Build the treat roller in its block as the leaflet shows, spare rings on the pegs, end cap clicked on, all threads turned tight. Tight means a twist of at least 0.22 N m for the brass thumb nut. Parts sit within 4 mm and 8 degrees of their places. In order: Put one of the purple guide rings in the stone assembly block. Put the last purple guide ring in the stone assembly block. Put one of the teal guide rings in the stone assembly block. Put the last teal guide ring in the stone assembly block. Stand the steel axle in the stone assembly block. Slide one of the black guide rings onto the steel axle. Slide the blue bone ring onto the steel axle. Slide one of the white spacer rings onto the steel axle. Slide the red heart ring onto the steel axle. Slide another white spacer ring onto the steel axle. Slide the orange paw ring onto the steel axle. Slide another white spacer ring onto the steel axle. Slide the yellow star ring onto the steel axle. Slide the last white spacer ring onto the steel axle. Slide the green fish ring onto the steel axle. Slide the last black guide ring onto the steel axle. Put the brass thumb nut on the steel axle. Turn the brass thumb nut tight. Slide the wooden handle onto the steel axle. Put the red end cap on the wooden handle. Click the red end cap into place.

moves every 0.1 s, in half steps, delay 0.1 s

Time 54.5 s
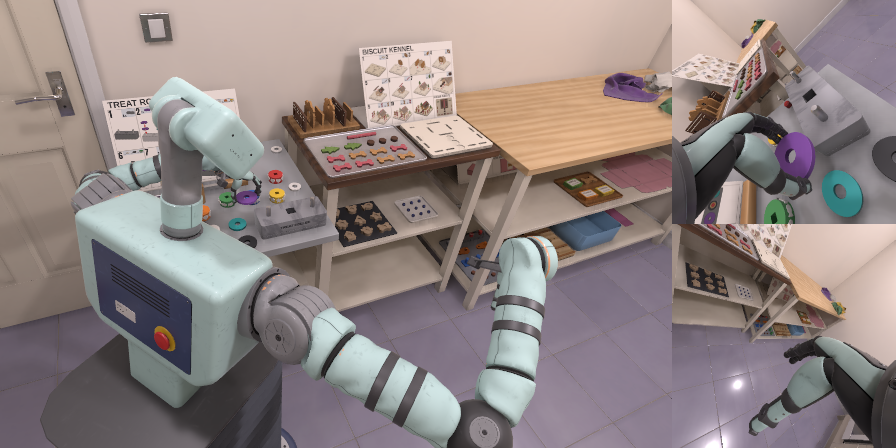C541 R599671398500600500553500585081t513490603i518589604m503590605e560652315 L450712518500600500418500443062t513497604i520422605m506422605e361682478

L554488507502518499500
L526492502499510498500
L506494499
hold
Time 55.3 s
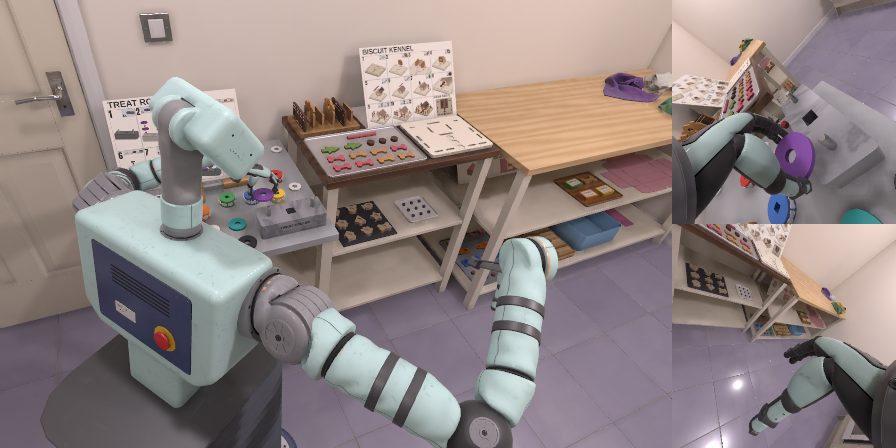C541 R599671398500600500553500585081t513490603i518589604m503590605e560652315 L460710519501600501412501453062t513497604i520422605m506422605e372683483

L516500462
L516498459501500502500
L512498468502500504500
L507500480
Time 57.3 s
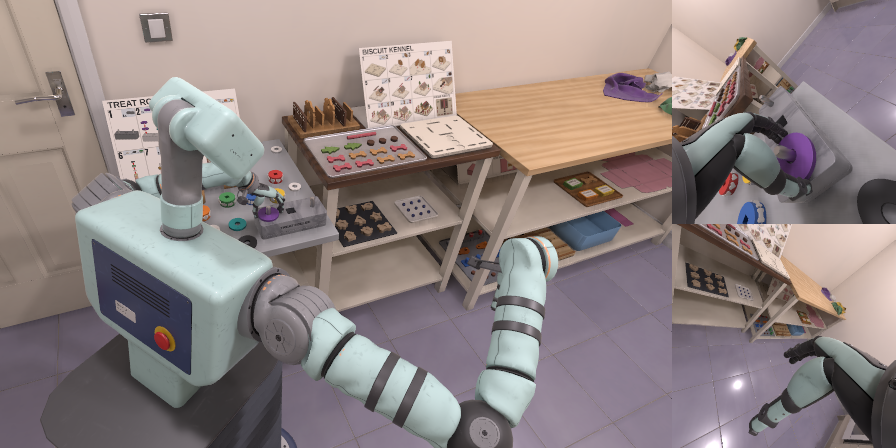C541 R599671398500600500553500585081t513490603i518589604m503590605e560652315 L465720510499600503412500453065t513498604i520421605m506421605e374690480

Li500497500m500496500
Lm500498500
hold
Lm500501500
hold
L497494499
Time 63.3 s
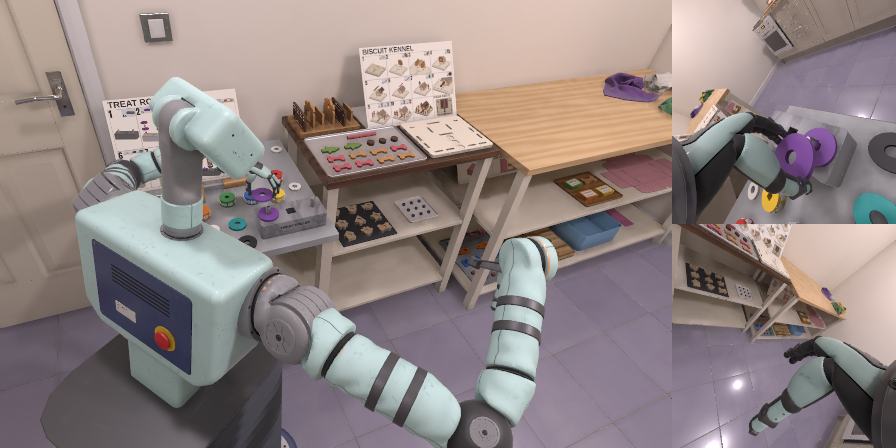C541 R599671398500600500553500585081t513490603i518589604m503590605e560652315 L461708517500600499400500498061t513497604i520424605m506423605e373679486

L514508517502494499500i500501500m500501500
L502502504t500498500
hold
hold
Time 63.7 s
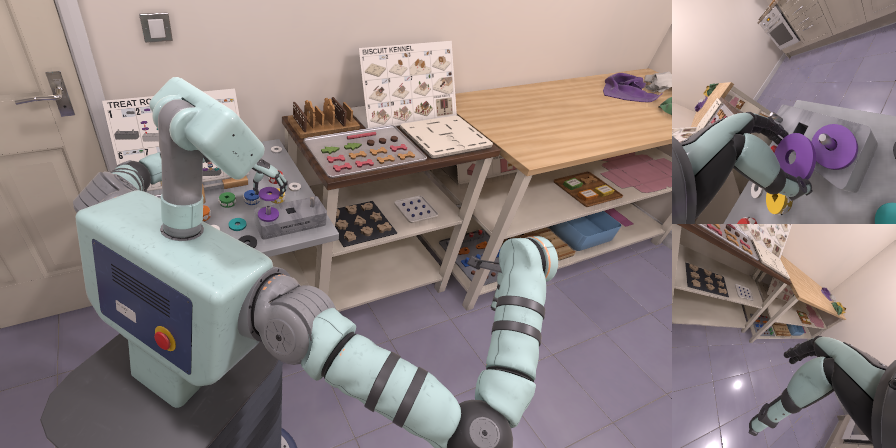C541 R599670398500600500553500585081t513490603i518589604m503590605e560652315 L465710521501600499400501494062t513498604i520423605m506423605e379680487

L498498483m499500500e499510494
L500500466
L499500457
L498500455m500501500
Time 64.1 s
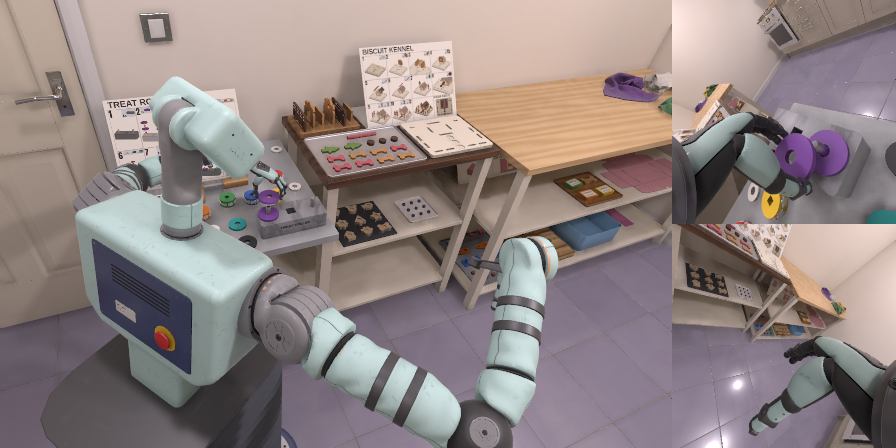C541 R599671398500600500553500585081t513490603i518589604m503590605e560652315 L465710516501600500400501494062t513498604i520423605m505423605e378681486

L499498464
L499500478i500502500m501501500
L499506489
L498514496
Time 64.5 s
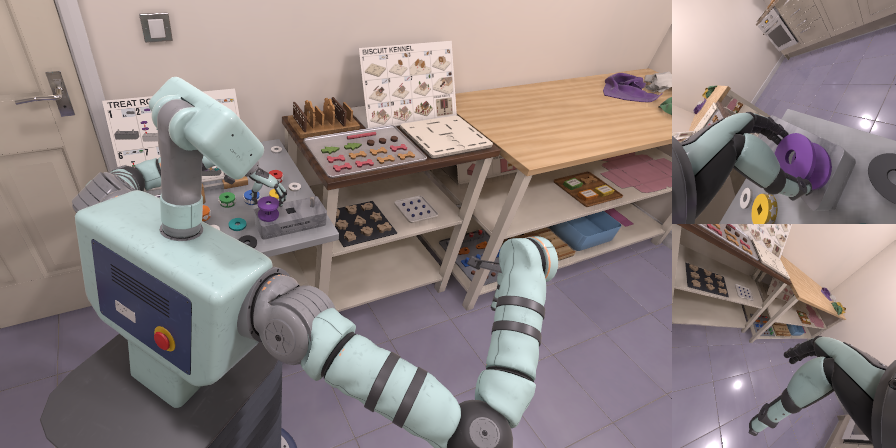C541 R599671398500600500553500585081t513490603i518589604m503590605e560652315 L465711510501600500400501494062t513498604i520424605m505423605e375682485

L497520499
L497522499
L497524499
L497520499t500498500i499501500
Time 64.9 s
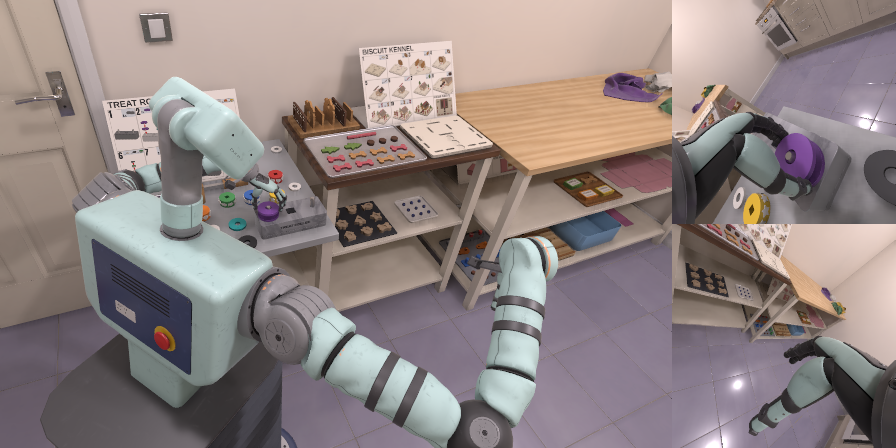C541 R599670398500600500553500585081t513490603i518589604m503590605e560652315 L465716510501600500400501495062t513498604i521424605m506423605e375685483

L497510499
L497502499
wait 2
Lt500499500m499500500
Li500501500m499500500
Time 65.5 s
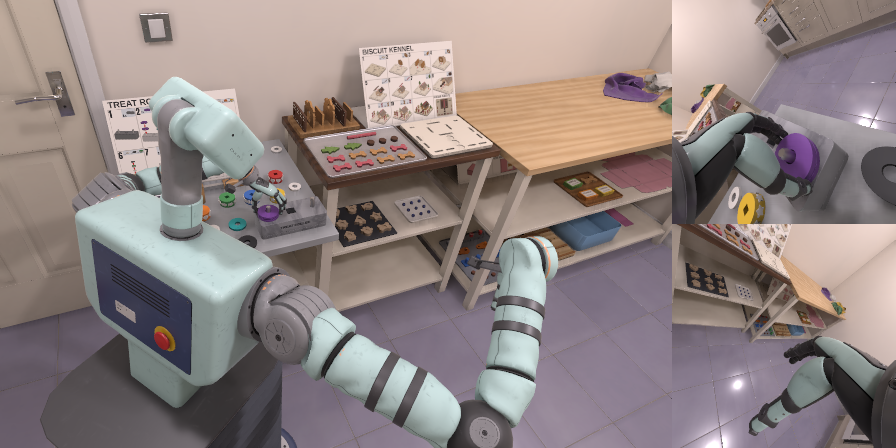C541 R599671398500600500553500585081t513490603i518589604m503590605e560652315 L465718510501600500400501495062t513498604i520423605m505423605e375686482

Lt500501500i500499500m500499500
Lt500501500i500498500m501498500
Lt500502500i500497500m501497500
Lt500503500i500497500m500497500
Lt500507500i500494500m500494500
Lt500505500i500496500m500497500
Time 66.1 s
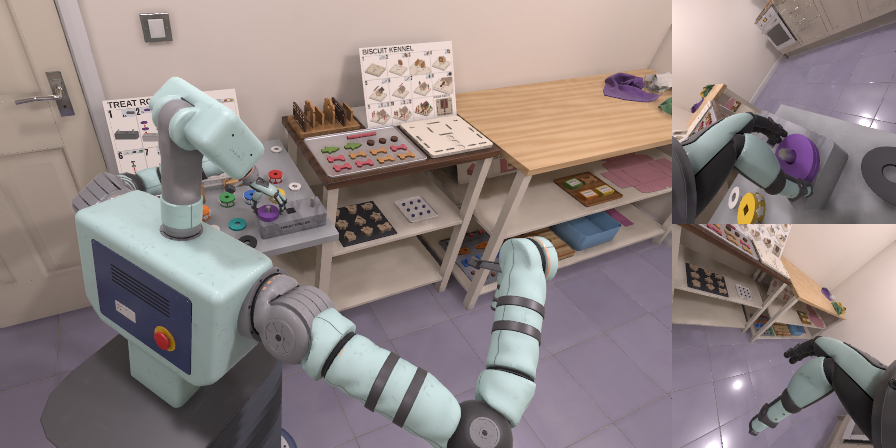C541 R599671398500600500553500585081t513490603i518589604m503590605e560652315 L465718510501600500400501495067t513500604i520421605m506420605e375686482

Lm500498500
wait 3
L499494498
L499476498
L497458499
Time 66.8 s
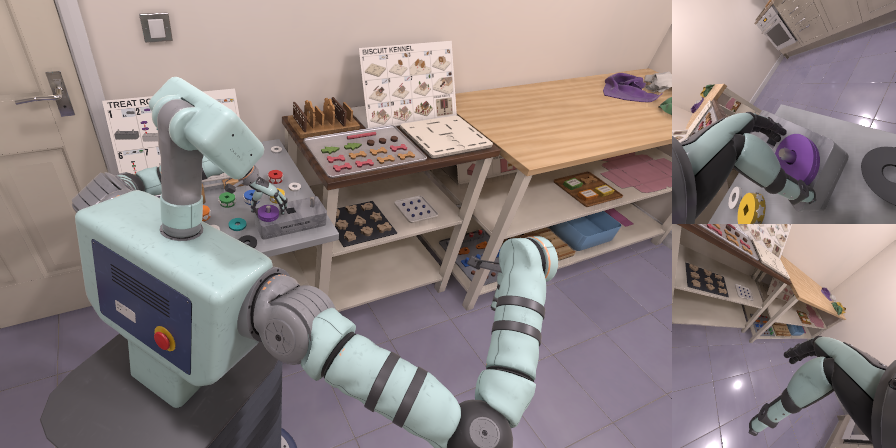C541 R599671398500600500553500585081t513490603i518589604m503590605e560652315 L465718510501600500400501495076t513505604i520417605m506417605e375686483

L489444501501506497500
L478442501499514498500
L464456501500524500500
L454470503500534500500e483484502
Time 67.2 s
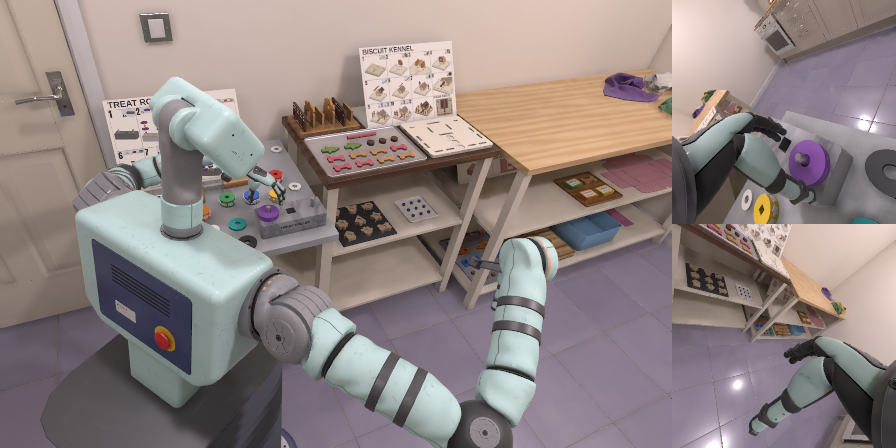C541 R599671398500600500553500585081t513490603i518589604m503590605e560652315 L463708510501600500400501499076t513505604i520417605m506417605e373680485

L450478505500538500500
L450484505500538500500
L454494503500536500500
L458504502500536500500
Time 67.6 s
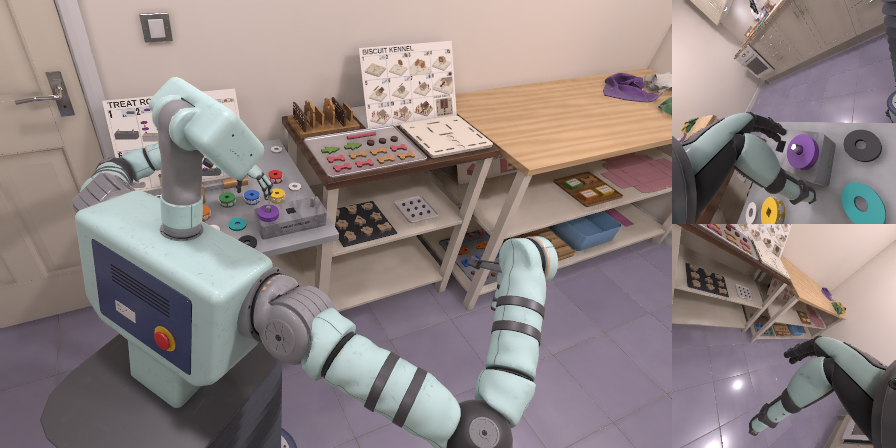C541 R599671398500600500553500585081t513490603i518589604m503590605e560652315 L453703510502600500404501526076t513505604i520417605m506417605e368676485

L462514502500538500500
L469524501498538501500
L475536500499536503500
L478546501501536502500
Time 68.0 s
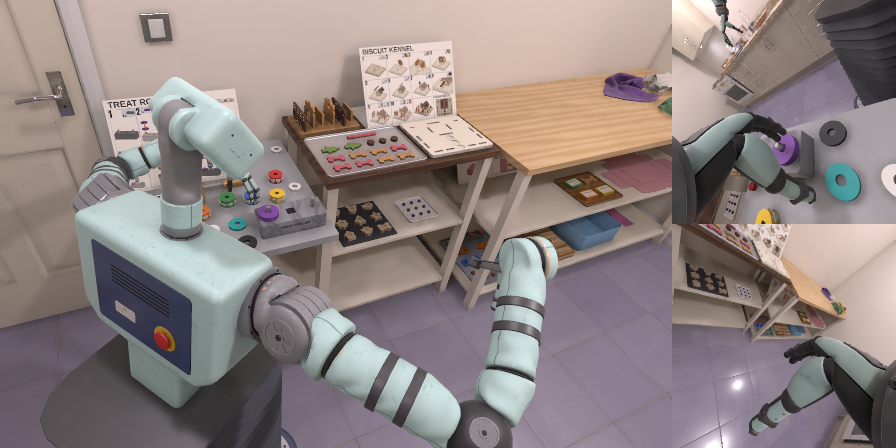C541 R599670398500600500553500585081t513490603i518589604m503590605e560652315 L445706511502600499415502553076t513505604i520417605m506417605e367676485

L479560500500536500500
L484568500500532500500
L490562499500520500500
L495550498503510501500
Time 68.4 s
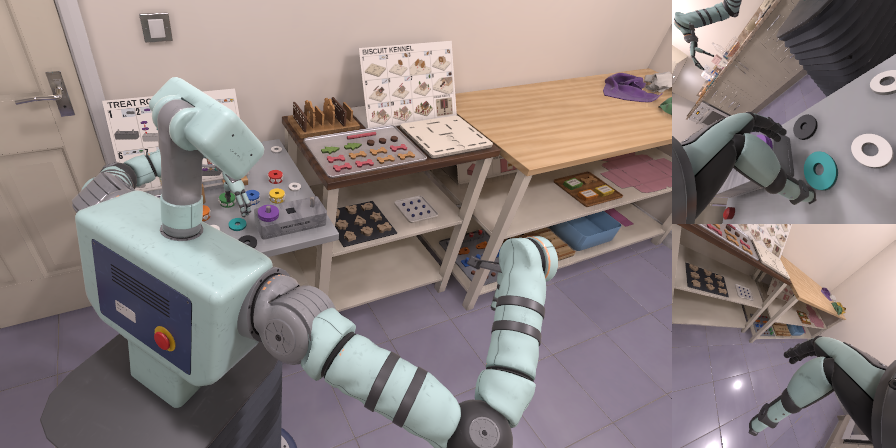C541 R599670398500600500553500585081t513490603i518589604m503590605e560652315 L441719511501600499432502573076t513505604i520417605m506417605e371681484

L497528499
L497506499
hold
hold
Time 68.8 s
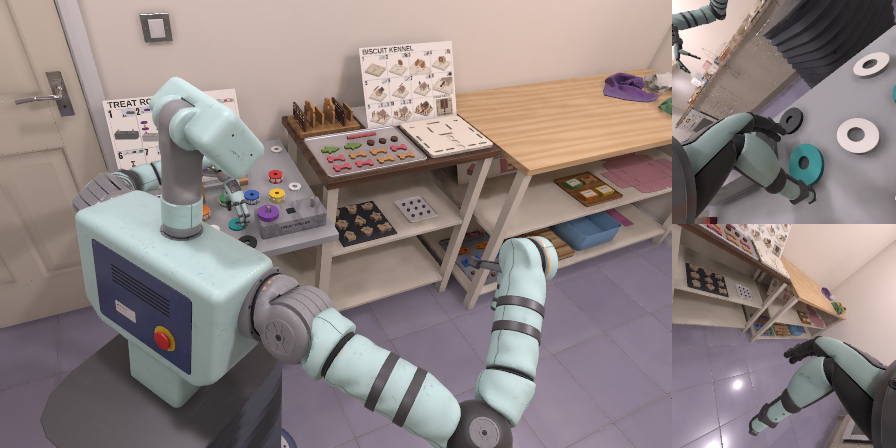C541 R599670398500600500553500585081t513490603i518589604m503590605e560652315 L440727511501600499435501576076t513505604i520417605m506417605e373684483

L497516499t500495500i500505500m500503500
L498532501498498501500t500494501i500503501m500502500
L498534501t500484501i500508501m500507500
L499528498t500498500i500502500m500501500
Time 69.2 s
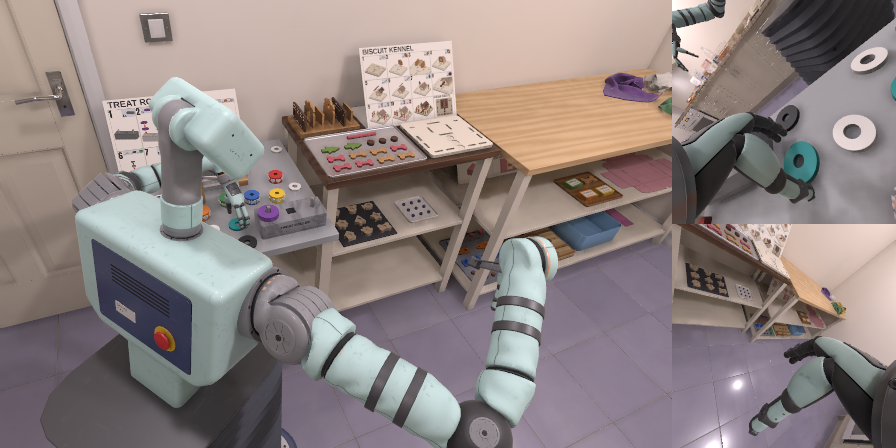C541 R599671398500600500553500585081t513490603i518589604m503590605e560652315 L440730511501600499435501576070t513502604i520420605m506419605e374686482

L499514498t500488500i500507500m500506500
L499502498t500505499i500499499m499500500
Lt500505500i500499500m500501500
Lt500507500i500497500m500499500
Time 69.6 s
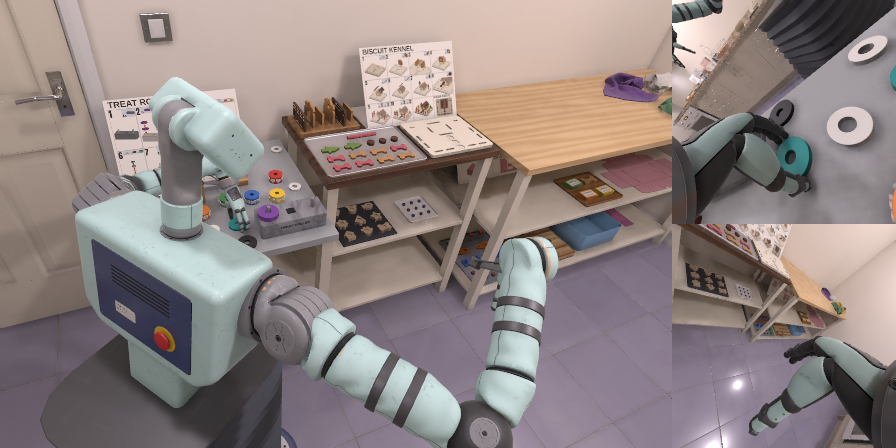C541 R599670398500600500553500585081t513490603i518589604m503590605e560652315 L440734511500600499434501576058t513495605i520425605m505423605e375687482

Lt500499500i500504500m500503500
Lm500505500
Lt500497500
Lt500495500i500503500m500505500
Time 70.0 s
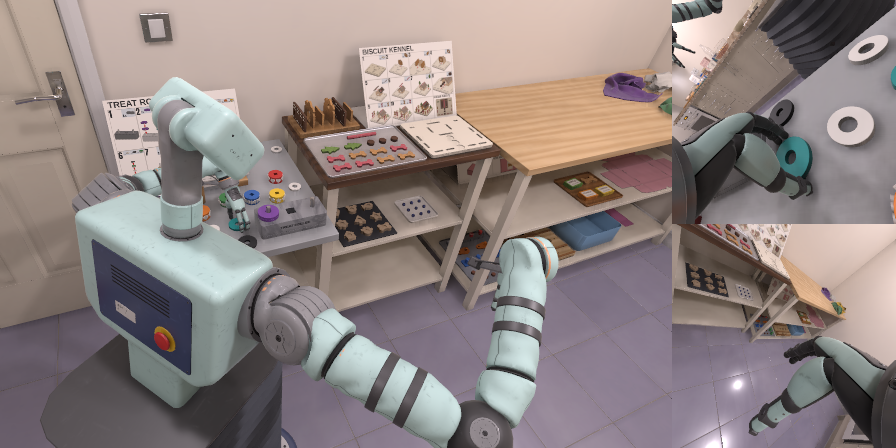C541 R599671398500600500553500585081t513490603i518589604m503590605e560652315 L440734511500600499434501576061t513498605i520426605m505424605e375687482

hold
Li500502500
Lt500499500m500501500
Lt500494500i500503500m500503500
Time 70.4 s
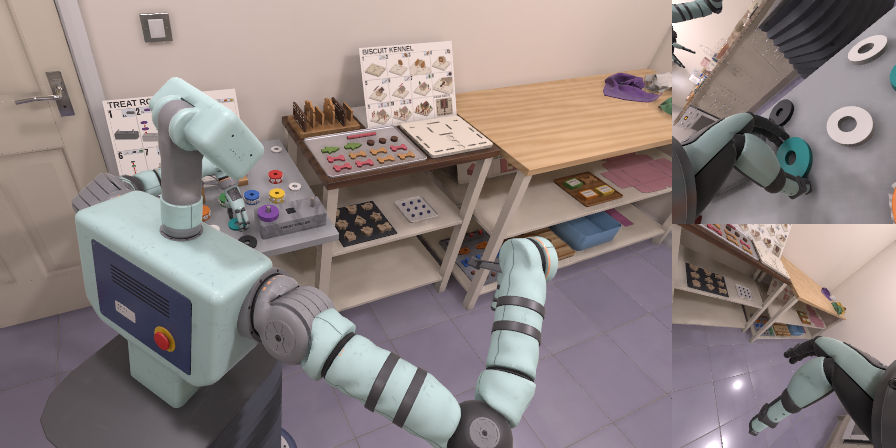C541 R599671398500600500553500585081t513490603i518589604m503590605e560652315 L440734511500600499434501576055t513496604i520429605m505428605e375687482

Lt500491500i500505500m500504500
Lt500490500
Li500504500m500504500
L499490498t501490500i500504500m500504500
L499476498e501496502
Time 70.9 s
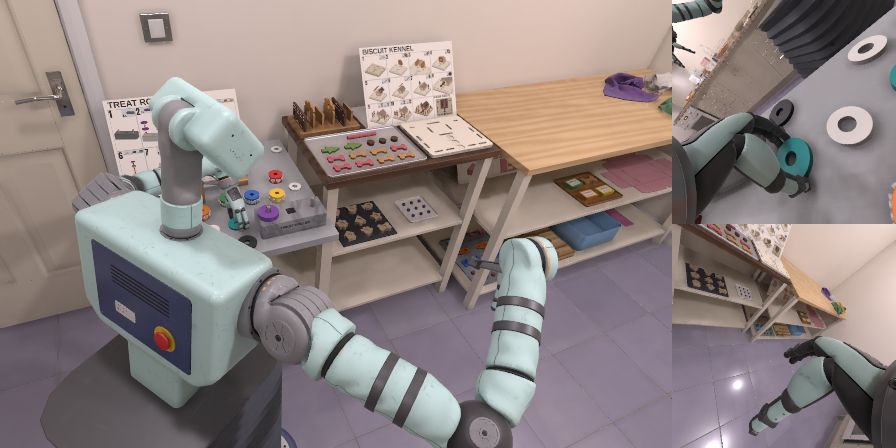C541 R599671398500600500553500585081t513490603i518589604m503590605e560652315 L440734511500600499434501576051t512494604i520431605m505430605e375687482

L497458499t501492500
L497444499t500494500m500503499
L499432498500494500500t500495500i499503500
L499424498500488500500t500496500m500502500
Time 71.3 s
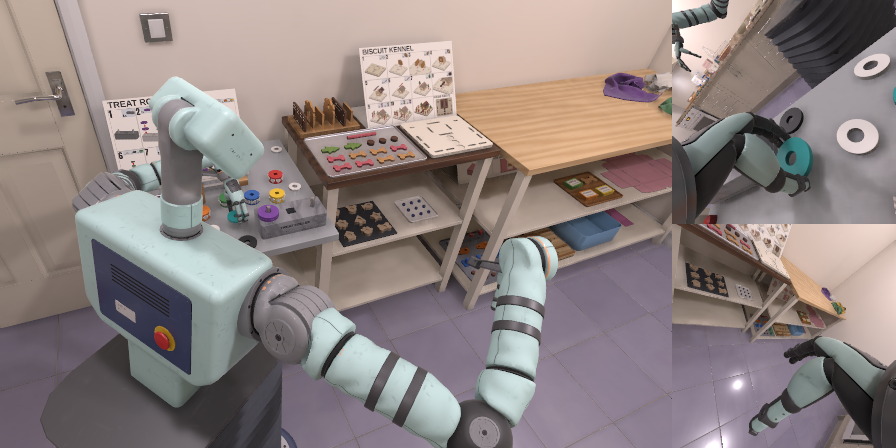C541 R599670398500600500553500585081t513490603i518589604m503590605e560652315 L440725511500600499434501575051t513494605i520431605m505430605e373684483

L498414501500484500500m500502500
L504406503500480500500t500495500
L528418510499474498500t500494500i500504500
L557438521499472498500m500503500
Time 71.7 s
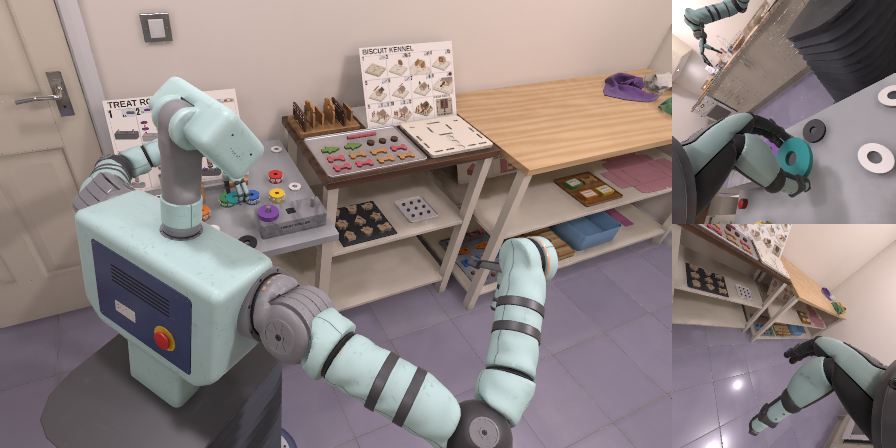C541 R599670398500600500553500585081t513490603i518589604m503590605e560652315 L442706512500600500424500565052t513495604i520431605m505430605e369675486

L578468530500472500500
L590492535500474500500
L594510535500476500500
L593518533502476499500t501495500i500503500m500502499
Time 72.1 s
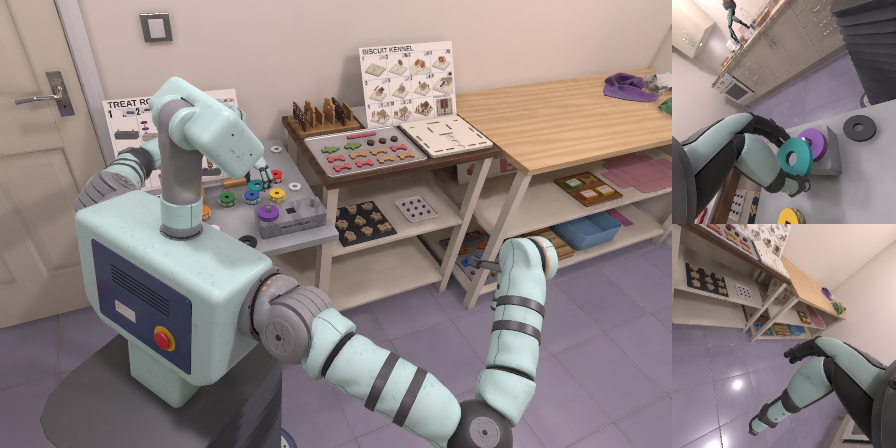C541 R599671398500600500553500585081t513490603i518589604m503590605e560652315 L459701519500600499412501548051t513495604i520431606m505430606e380672491

L592522534504476498500t501496500i500502500
L590524535502476499500
L589524533502478499500i499503500
L584522532504478498500t500494500
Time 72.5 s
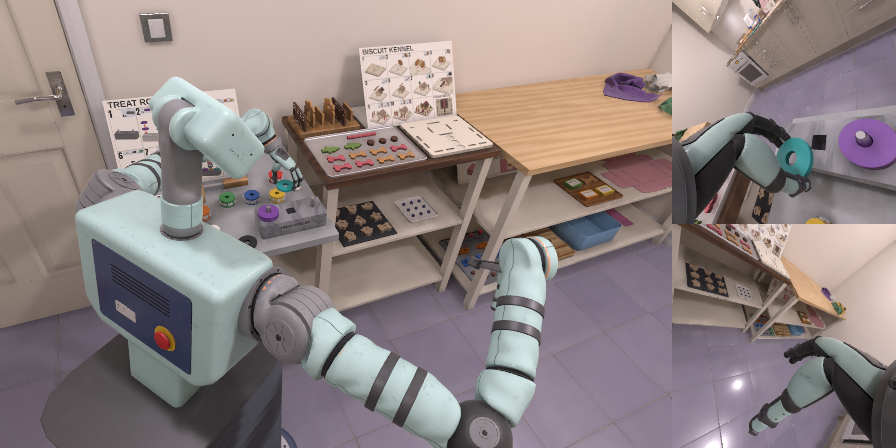C541 R599670398500600500553500585081t513490603i518589604m503590605e560652315 L480706528500600498405501532052t513495604i520431606m505431605e400673493

L566518525504482498500
L547514515502488499500t500493500
L523506508502494499500i500504500
Lt500492500m500503500
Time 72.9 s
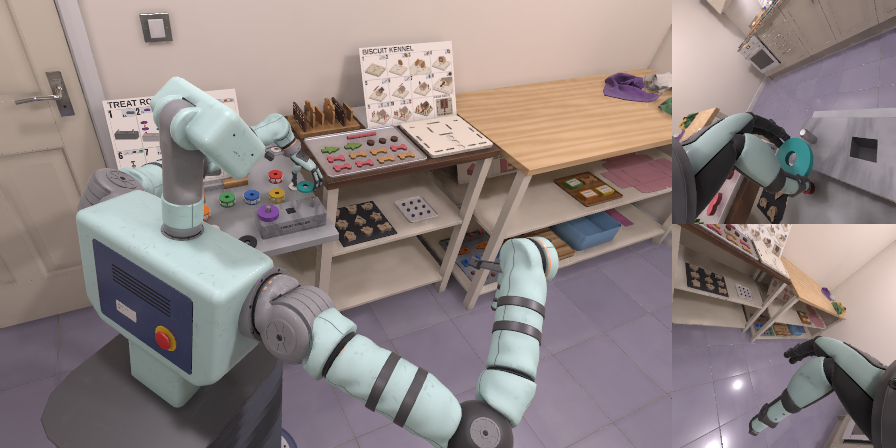C541 R599671398500600500553500585081t513490603i518589604m503590605e560652315 L493710533501600499402501521052t513495604i520431606m505430605e416670491

hold
L496500497
L500500496t500494500
L506498485
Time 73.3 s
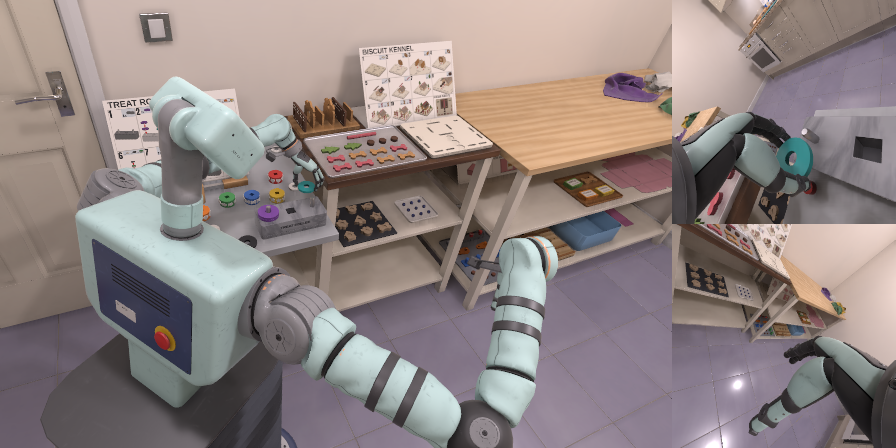C541 R599670398500600500553500585081t513490603i518589604m503590605e560652315 L493710533501600499402501520051t513494605i520431606m505430605e417670491

L511498471498500501500
L515498465496500502500t500495500i500503500m500502500
L517498464
L511498471497500499500
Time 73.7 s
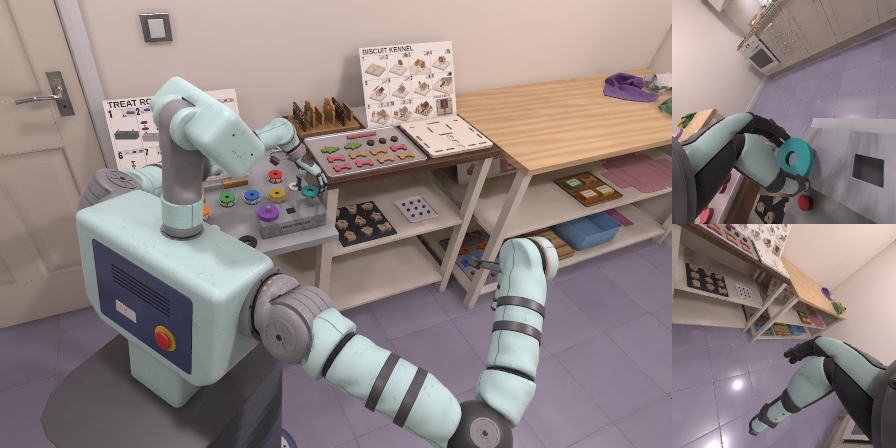C541 R599671398500600500553500585081t513490603i518589604m503590605e560652315 L497710527500600498402500520051t513494604i520431606m505430605e417672491

L506498481t500494500i499504499m500503499
L501506490497500499500t500493500
L500516496
L497526499t500494500i500503500
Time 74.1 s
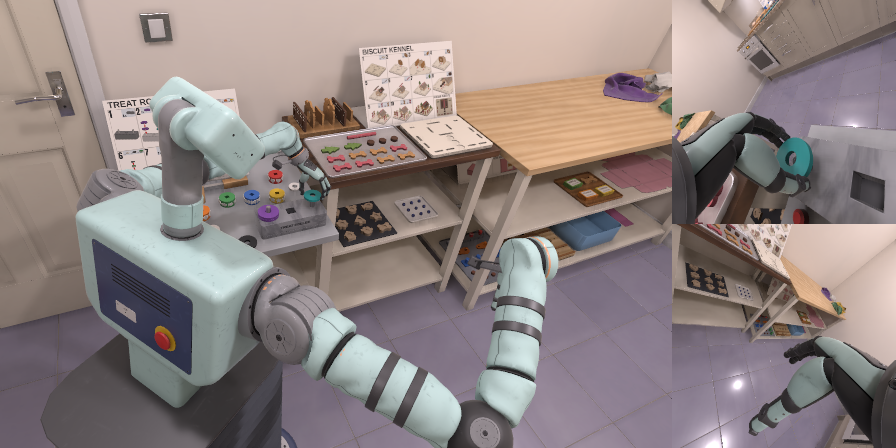C541 R599671398500600500553500585081t513490603i518589604m503590605e560652315 L499712524500600496402501520051t513494604i520431605m505431605e417673490

L497530499t500495500m500502500
L497530499
L497526499
L496514497
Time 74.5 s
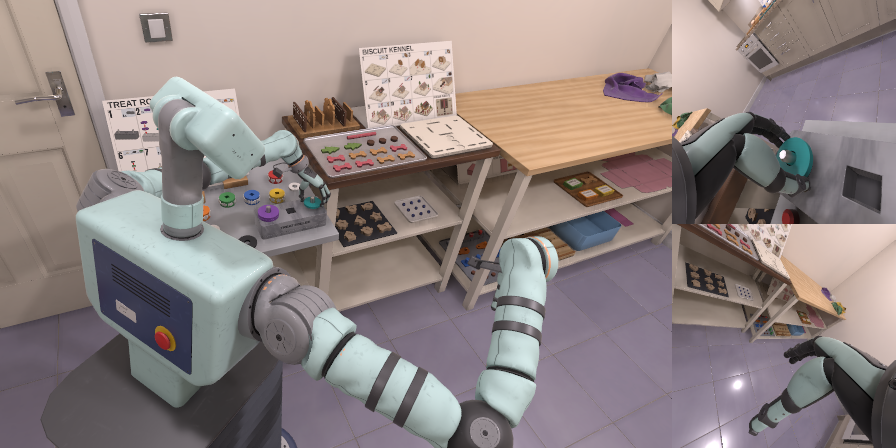C541 R599671398500600500553500585081t513490603i518589604m503590605e560652315 L499719524500600496402501520052t513494604i520431605m505430605e419676488

hold
hold
hold
hold
L497498499t500496500i499502500m500502500
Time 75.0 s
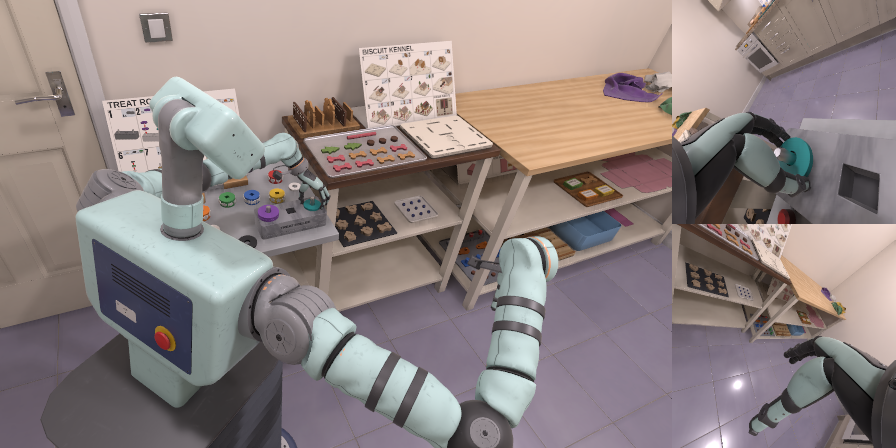C541 R599671398500600500553500585081t513490603i518589604m503590605e560652315 L499720524500600496402501520052t513494604i520431605m505430605e419677488

Lt500499500i500501500m500501500
L497496499t500501500i500499500m500499500
Lt500501500m500498500
Lt500502500i500498500m500497500
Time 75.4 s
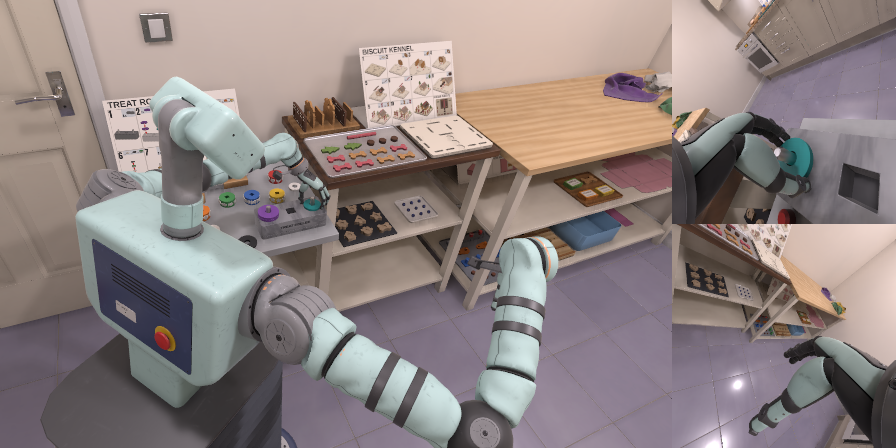C541 R599671398500600500553500585081t513490603i518589604m503590605e560652315 L499720524500600496402501520053t513496604i520430605m505430605e419677488

Lt500503500i500497500m500497500
Lt500506500i500492500m500493500
Lt500504500
Lt500502500
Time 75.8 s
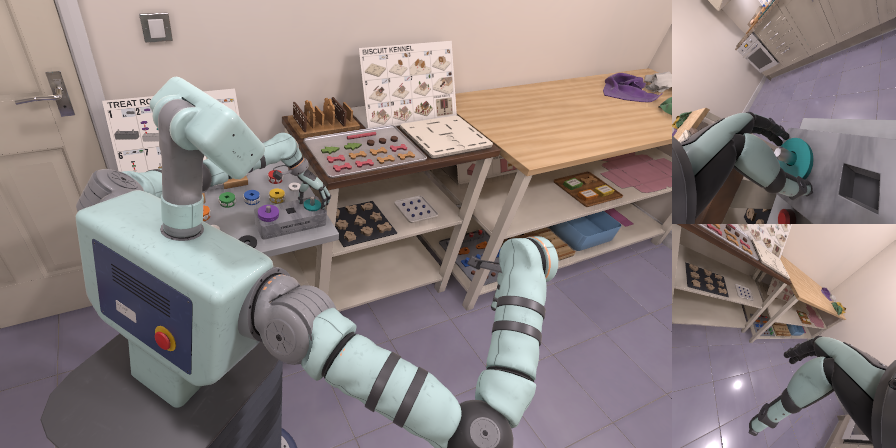C541 R599671398500600500553500585081t513490603i518589604m503590605e560652315 L499720524500600496402501520063t513500604i520425606m505425605e419677488

hold
Lt500499500
hold
L497494499
L497476499
L496458497
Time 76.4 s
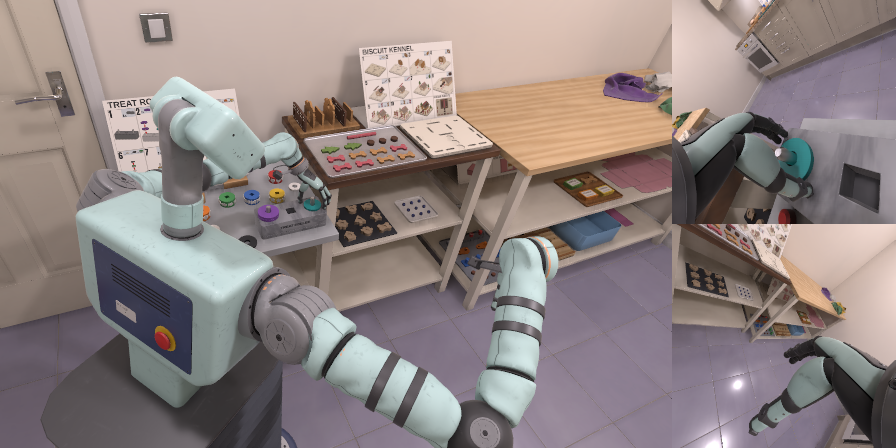C541 R599671398500600500553500585081t513490603i518589604m503590605e560652315 L499720524500600496402501520066t513500604i520422605m505422605e419677488

L490446490
L479442482
L460456465500502500500
L441474446500504500500
